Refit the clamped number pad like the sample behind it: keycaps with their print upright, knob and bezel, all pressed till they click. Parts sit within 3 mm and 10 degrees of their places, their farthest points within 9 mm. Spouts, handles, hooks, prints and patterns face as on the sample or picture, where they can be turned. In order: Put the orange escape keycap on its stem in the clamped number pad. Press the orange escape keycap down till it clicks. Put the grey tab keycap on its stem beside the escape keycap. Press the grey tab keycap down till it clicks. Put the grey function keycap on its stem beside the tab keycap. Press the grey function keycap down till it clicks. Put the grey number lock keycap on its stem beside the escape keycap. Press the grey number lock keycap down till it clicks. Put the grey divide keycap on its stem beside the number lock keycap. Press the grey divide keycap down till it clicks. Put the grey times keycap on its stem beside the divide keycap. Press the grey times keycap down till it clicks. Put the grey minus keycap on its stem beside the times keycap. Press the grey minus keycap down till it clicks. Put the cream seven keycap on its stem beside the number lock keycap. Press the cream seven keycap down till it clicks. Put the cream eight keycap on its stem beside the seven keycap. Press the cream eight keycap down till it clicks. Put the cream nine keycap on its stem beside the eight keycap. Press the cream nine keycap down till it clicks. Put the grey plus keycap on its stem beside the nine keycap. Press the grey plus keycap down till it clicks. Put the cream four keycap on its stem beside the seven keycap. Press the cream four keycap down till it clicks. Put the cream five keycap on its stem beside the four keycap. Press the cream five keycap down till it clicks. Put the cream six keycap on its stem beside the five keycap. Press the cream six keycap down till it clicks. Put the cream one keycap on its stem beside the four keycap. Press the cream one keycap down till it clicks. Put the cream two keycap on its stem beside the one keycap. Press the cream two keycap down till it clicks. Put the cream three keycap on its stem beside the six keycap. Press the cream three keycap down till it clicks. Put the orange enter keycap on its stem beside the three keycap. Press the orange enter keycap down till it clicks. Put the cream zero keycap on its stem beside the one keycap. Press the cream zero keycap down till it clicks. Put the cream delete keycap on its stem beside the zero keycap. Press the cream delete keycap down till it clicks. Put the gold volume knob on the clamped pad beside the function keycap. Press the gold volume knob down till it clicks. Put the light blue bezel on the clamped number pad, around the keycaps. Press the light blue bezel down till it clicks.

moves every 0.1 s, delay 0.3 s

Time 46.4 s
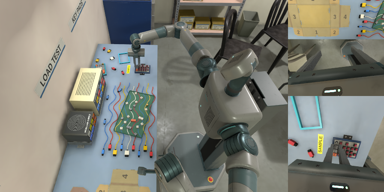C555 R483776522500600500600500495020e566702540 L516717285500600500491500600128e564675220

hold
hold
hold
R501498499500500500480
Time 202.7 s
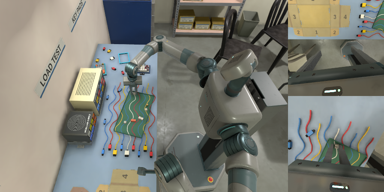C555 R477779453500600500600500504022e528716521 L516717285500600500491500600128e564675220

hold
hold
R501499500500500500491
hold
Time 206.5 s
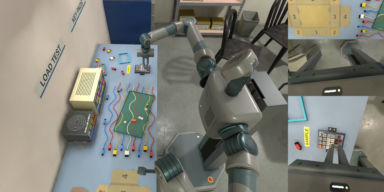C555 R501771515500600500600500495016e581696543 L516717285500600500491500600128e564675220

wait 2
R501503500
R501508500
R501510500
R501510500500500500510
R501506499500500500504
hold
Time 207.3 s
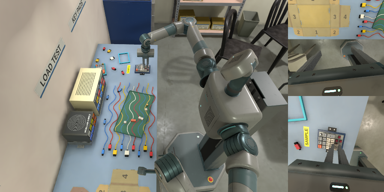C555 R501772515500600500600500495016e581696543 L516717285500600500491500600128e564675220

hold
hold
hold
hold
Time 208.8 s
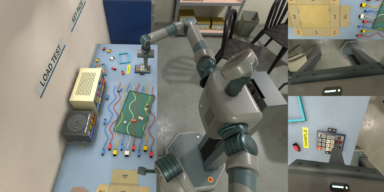C555 R501775516499600500600501495000e581696543 L516717285500600500491500600128e564675220

R501525500499500498500
hold
hold
R502525500500500498500
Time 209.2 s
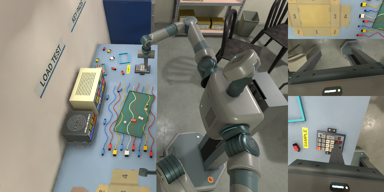C555 R501775516498600501600502494000e581696543 L517717284500600500491500600128e564675220

hold
hold
hold
R501511500
R501498499
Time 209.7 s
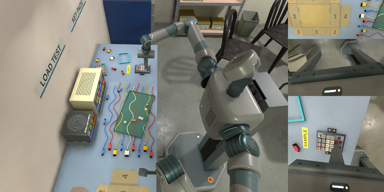C555 R501775516498600500600502494000e581696543 L517717284500600500491500600128e564675220

R499488494500497499500
R496481485500493500526
R492480467500487500500
R488486450500483500500
R483494439500480500500
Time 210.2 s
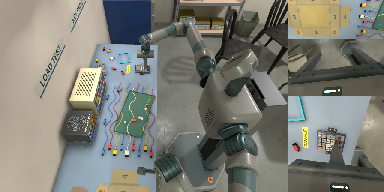C555 R500774515500600500600500496000e580696543 L516717285500600500491500600128e564676220

R481499436500478500500e450518490
R480500436500478500500e447517487
R481499436500478500500
R481499435500478501500
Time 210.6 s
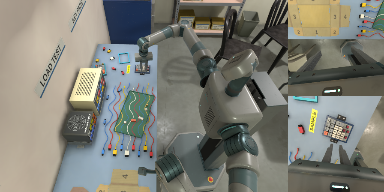C555 R496770499500600500599500516026e572700542 L516717284500600500491500600128e564675220

R482499435500478500500
R481499435500478500500
R481499435500478500500
R481499436500478500500
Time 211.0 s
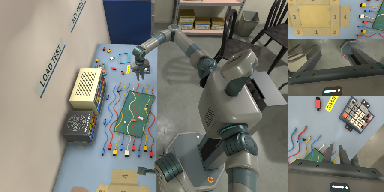C555 R489770478500600500591500540026e554706536 L516717285500600500491500600128e564675220

R481499435500478501500e444510462
R481499436500478500500
R481499435499478500500
R481499435499478500500
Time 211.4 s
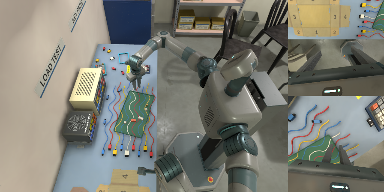C555 R483770456500600501578500562026e534711526 L516717285500600500491500600128e564675220

R481500436499478501500
R481500436500478501500
R481500436500478501500
R481499435500478500500
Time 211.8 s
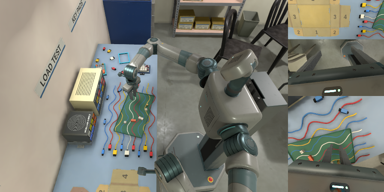C555 R475770431500600500557500582026e513715507 L516717284500600500491500600128e564675220

R481499436500478500500
R482500439500478500500
R484503445499478501500
R488509458499478501500
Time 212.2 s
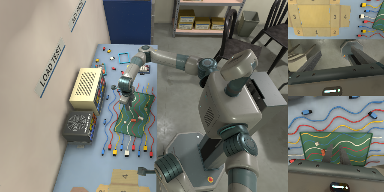C555 R470770412500600500537499593026e502716492 L516717284500600500491500600128e564675220

R492513473499479501500
R496511487500485501500
R499506495
hold
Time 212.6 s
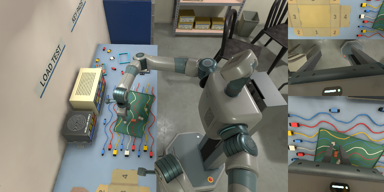C555 R465772394500600501512499599026e493716474 L516717284500600500491500600128e564675220

hold
hold
hold
hold
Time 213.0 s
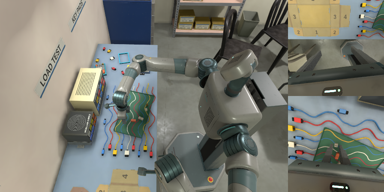C555 R464774392500600501502499600026e492717471 L516717284500600500491500600128e564675220

R501499502
R501499503
hold
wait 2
R501500501
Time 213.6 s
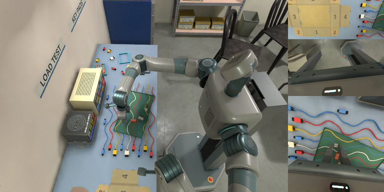C555 R464774392500600501502499600026e492717471 L516717284500600500491500600128e564675220

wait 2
R500506501499501500500
R500513501
R501517501
R501514500
R501508500
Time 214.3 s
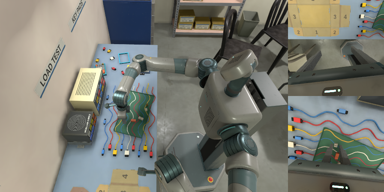C555 R464774392500600500502500600026e493718472 L516717284500600500491500600128e564675220

hold
R501501501
R501500501500501500487
hold
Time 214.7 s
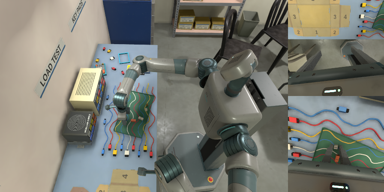C555 R464779392500600500503500600026e493720472 L516717284500600500491500600128e564675220

hold
hold
hold
hold
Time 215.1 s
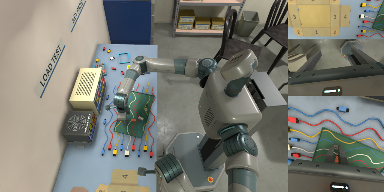C555 R464780392500600500504500600016e493721472 L516717284500600500491500600128e564675220

R501492501500502500500
R502484503500506500500
R505475513500511500500
R509472526500516500500
R513478542500519500500
R517486555500520500500
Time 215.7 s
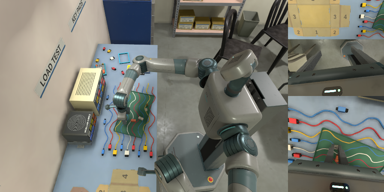C555 R464778392500600500506500600016e493720472 L516717284500600500491500600128e564675220

R520495563500520499500
R521498565500520499500
R521499565500520499500
R521499565500520500500
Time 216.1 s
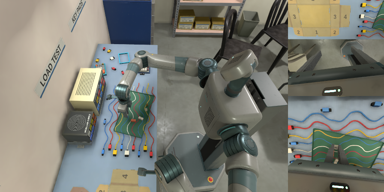C555 R467771404499600500526500597016e497716483 L516717284500600500491500600128e564675220

R521499565500520500500
R521500565500520500500
R520500565500520499500
R520500565500520499500
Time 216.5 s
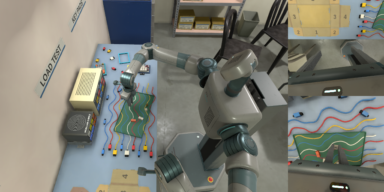C555 R474770428499600499550501587016e513716507 L516717284500600500491500600128e564675220

R521499565500520499500e552486541
R521499564501520500500
R521499564501521500500
R521500564501521500500
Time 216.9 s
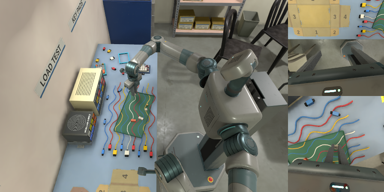C555 R480770448500600499567501574016e525714519 L516717285500600500491500600128e564675220

R521499565500520500500
R521499564500520500500
R521499564500520500500
R520499564500520500500
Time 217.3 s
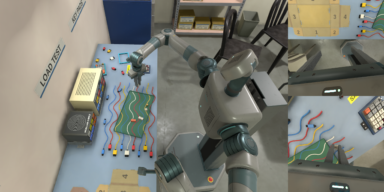C555 R487771472500600500584500554016e549708534 L516717285500600500491500600128e564675220

R520499565501520500500
R520499564501520500500
R520499561501520500500
R519500556500520500500
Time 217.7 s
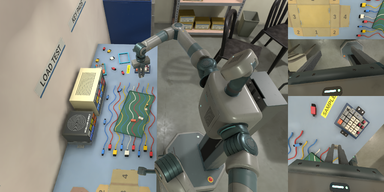C555 R492771491500600499593500536016e563703540 L516717285500600500491500600128e564675220

R515501545500520500500
R512503533500519500500
R507502519501514500500
hold
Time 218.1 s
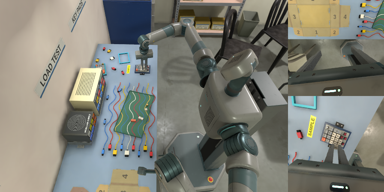C555 R498771512500600499599500513016e578697543 L516717285500600500491500600128e564675220

hold
hold
hold
hold
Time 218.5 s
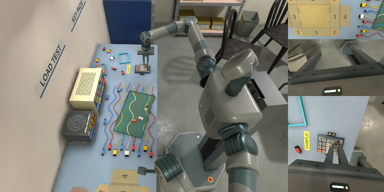C555 R501772521500600500600500495016e583695543 L516717285500600500491500600128e564675220

hold
R501499498
R501499497
hold
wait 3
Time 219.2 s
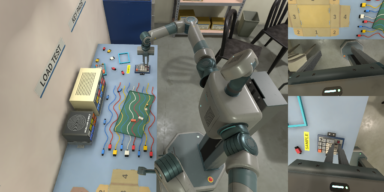C555 R501772521500600500600500495016e583695543 L516717285500600500491500600128e564675220

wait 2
R501502500
R501506501
R501509500
R501508500500500500510
R501505500500500500504
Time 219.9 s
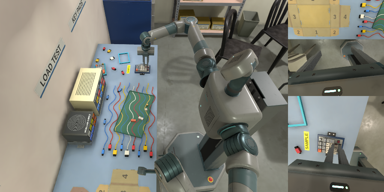C555 R501773521500600500600500495016e583695543 L516717285500600500491500600128e564675220

R501502500
hold
hold
hold
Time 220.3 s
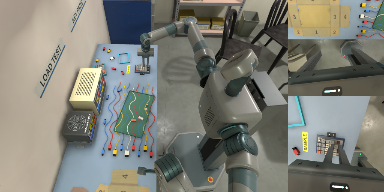C555 R501775521500600500600500495020e582695543 L516717285500600500491500600128e564675220

hold
R501497499
R501495499500500500480
R501495499
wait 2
R501500499
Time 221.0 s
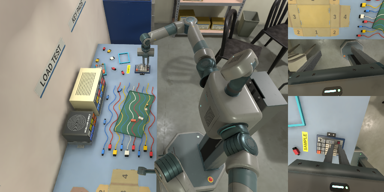C555 R501774521500600500600500495000e582695543 L516717285500600500491500600128e564675220

R501506500
R501514499
R501519500
R501524500
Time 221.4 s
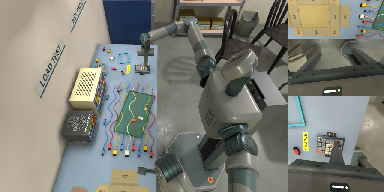C555 R501775521500600500600500495000e582695543 L516717285500600500491500600128e564675220

R501526500
hold
hold
hold
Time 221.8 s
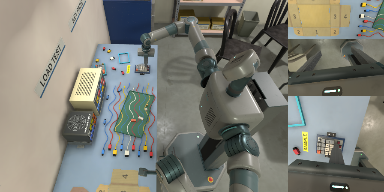C555 R501775521499600500600501494000e582695543 L517717284500600500491500600128e564675220

hold
hold
R501511500
R501498499
R499488493500497499500
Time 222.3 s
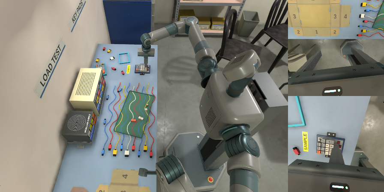C555 R501775521498600500600502494000e582695543 L517717284500600500491500600128e564675220

R497481483500493500526
R494480463500487501500
R492486445500483500500
R489494433500479500500
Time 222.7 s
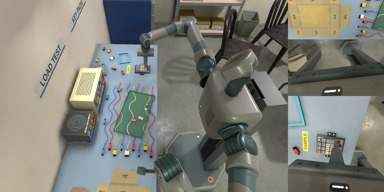C555 R500773519500600500600500498000e581696543 L516717285500600500491501600128e564675220

R487498429500478500500
R486500429500478500500e448519489
R487500429500478500500e445518485
R487499429500478500500e443517482
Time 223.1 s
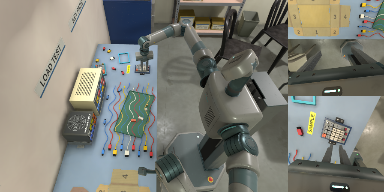C555 R497770499500600500598500519026e571700541 L516717284500600500491500600128e564675220

R487498428500477500500e439517477
R487499428499477500500
R487499428499477500500
R487499428499478500500
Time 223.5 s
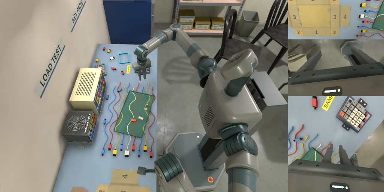C555 R493770478500600500591500541026e557705538 L516717285500600500491500600128e564675220

R487499429500478500500
R487499429500478500500
R487499429500477500500
R487499428499477500500
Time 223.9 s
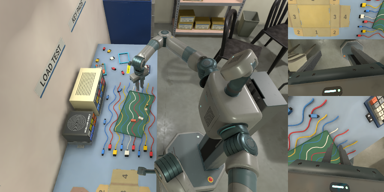C555 R488770454500600500577500563026e536711527 L516717285500600500491500600128e564675220

R487499428499478501500
R487499429499478501500e452505441
R487499430500478501500
R488500433500477500500
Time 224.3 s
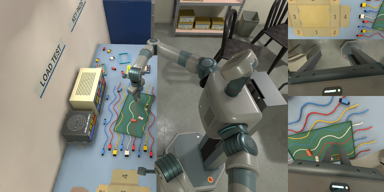C555 R483770427500600500555500583026e512716505 L516717284500600500491500600128e564675220

R489503438500478500500
R492509453499478500500
R494513468499479501500
R498511484499485501500
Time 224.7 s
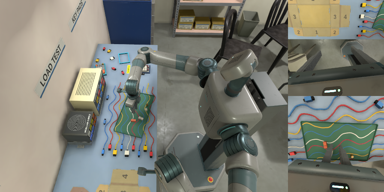C555 R480770406501600500535499594026e501717490 L516717284500600500491500600128e564675220

hold
hold
R501500501
hold
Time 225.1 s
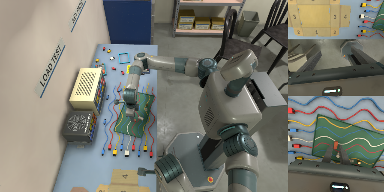C555 R478774395500600500513500599026e495719477 L516717284500600500491500600128e564675220

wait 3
R501500502
R501500503
hold
hold
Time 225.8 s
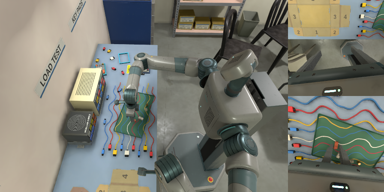C555 R478774395500600500513500599026e495719477 L516717284500600500491500600128e564675220

hold
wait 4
R501506500500499500500
R501513499500498500500
R501516499
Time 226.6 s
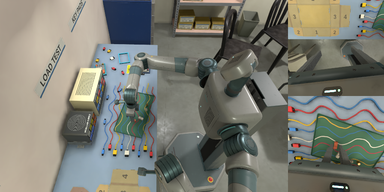C555 R478774396500600500513500599026e495719478 L516717284500600500491500600128e564675220

R501514500
R500509501
R501504501
hold
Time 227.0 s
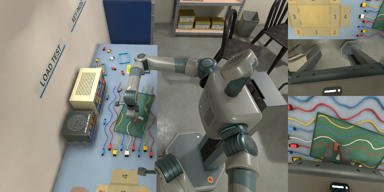C555 R478778395500600500511500599026e496721478 L516717284500600500491500600128e564675220

R501500501500500500487
hold
R501499501
hold
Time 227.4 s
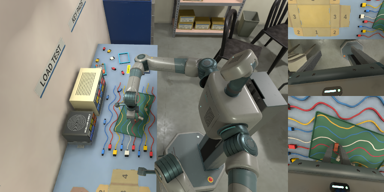C555 R478780395500600500511500599026e496722478 L516717284500600500491500600128e564675220

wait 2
R501491501500503500500
R501483503500507500500
R504475515500514500500
R507472530500520500500
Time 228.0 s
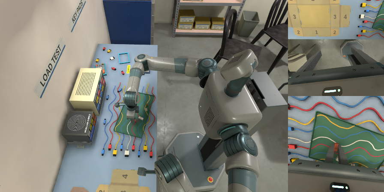C555 R478780395500600500511500599016e496722478 L516717284500600500491500600128e564675220

R511478548500523500500
R514487561500524500500
R516495569500525500500
R516499571500525499500
